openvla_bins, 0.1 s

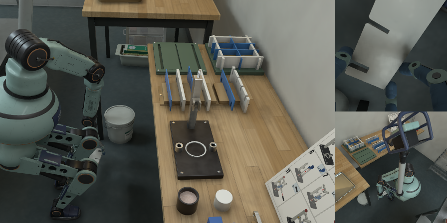R -449 234 1944, -9 77 64, -99 -16 6, 59, tips 0 -70 149, 18 11 147, -19 11 146. Base. Camera 1556, 7 -77 -64

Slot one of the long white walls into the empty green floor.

128 128 128 128 128 128 75 128 133 128 128 128 128 128 128 128 128 128 128
